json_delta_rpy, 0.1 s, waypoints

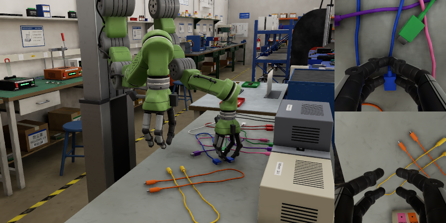R 360 -442 190, 0 0 -100, 0 100 0, 19, tips 19 -17 146, 18 17 147, -18 17 147, -18 -17 147. L 456 -57 15, 1 0 -100, 73 68 0, 0, tips 19 1 146, 18 -7 146, -18 -16 146, -18 15 145. Base. Camera 721 -1175 487, -40 88 -25, 91 41 -2

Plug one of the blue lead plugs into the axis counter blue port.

{"right": {"position": {"x": -0.1, "y": 0.3, "z": 0.0}, "rotation": {"roll": 0.1, "pitch": -0.2, "yaw": 0.0}, "thumb": {"thumb_x": 0.0, "thumb_y": 0.5, "thumb_z": 0.0}, "index": {"index_x": 0.0, "index_y": -0.4, "index_z": 0.0}, "middle": {"middle_x": 0.0, "middle_y": 0.3, "middle_z": 0.1}, "ring": {"ring_x": 0.0, "ring_y": -0.3, "ring_z": 0.1}}, "left": {"position": {"x": -1.1, "y": 0.2, "z": 6.3}, "rotation": {"roll": -0.2, "pitch": 0.6, "yaw": 0.2}, "thumb": {"thumb_x": 0.1, "thumb_y": -30.9, "thumb_z": -22.5}, "index": {"index_x": 0.0, "index_y": 42.1, "index_z": -32.0}, "middle": {"middle_x": 0.0, "middle_y": 42.2, "middle_z": -27.6}, "ring": {"ring_x": 0.0, "ring_y": -41.7, "ring_z": -27.5}}, "base": {"forward": -0.1, "left": -0.1, "turn_left": 0.0}}
